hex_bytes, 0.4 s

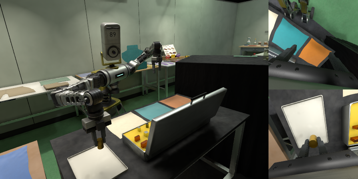R -176 421 588, 0 100 0, 80 0 59, 27. L 180 275 1342, 0 100 0, 53 0 85, 110. Base. Camera 557, -2 31 95, 100 6 0

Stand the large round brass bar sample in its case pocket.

747BB87D6800800800CEF800800800800800800000800800800
